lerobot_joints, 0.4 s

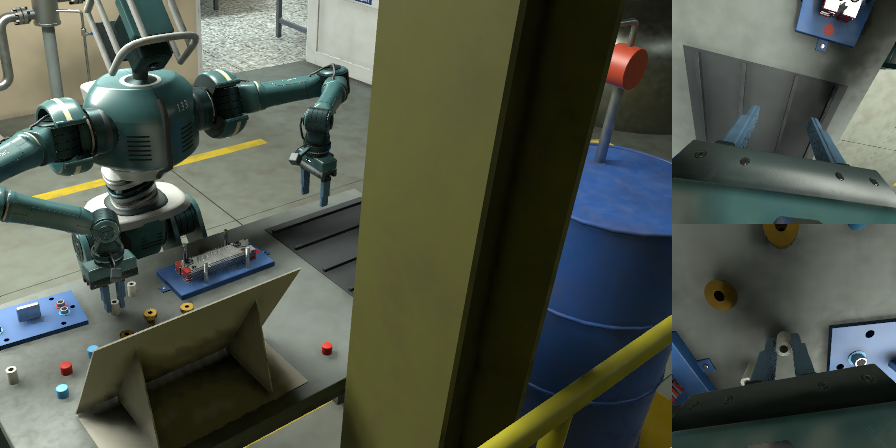R joints 99 63 -124 132 -105 68 -109, 317 -241 22, 1 0 -100, 0 -100 0, 21. L joints 114 73 -108 124 -81 90 -40, 360 301 167, -1 0 -100, -100 0 1, 68. Torso joints 411. Base. Camera 1640 -743 1041, -65 57 -50, 63 77 6
{"right_j1.pos": 99.3, "right_j2.pos": 62.6, "right_j3.pos": -124.2, "right_j4.pos": 132.2, "right_j5.pos": -105.5, "right_j6.pos": 67.9, "right_j7.pos": -108.6, "right_grip.pos": 19, "left_j1.pos": 113.9, "left_j2.pos": 72.6, "left_j3.pos": -108.0, "left_j4.pos": 124.0, "left_j5.pos": -81.3, "left_j6.pos": 90.4, "left_j7.pos": -39.7, "left_grip.pos": 61, "t1.pos": 410.8, "forward.pos": 0.0, "left.pos": 0.0, "turn_left.pos": 0.0}

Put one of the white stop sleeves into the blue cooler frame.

{"right_j1.pos": 99.9, "right_j2.pos": 62.8, "right_j3.pos": -123.9, "right_j4.pos": 132.5, "right_j5.pos": -104.8, "right_j6.pos": 68.4, "right_j7.pos": -108.8, "right_grip.pos": 14, "left_j1.pos": 113.9, "left_j2.pos": 72.6, "left_j3.pos": -108.0, "left_j4.pos": 124.0, "left_j5.pos": -81.3, "left_j6.pos": 90.4, "left_j7.pos": -39.7, "left_grip.pos": 61, "t1.pos": 410.8, "forward.pos": -0.2, "left.pos": 0.0, "turn_left.pos": 0.0}
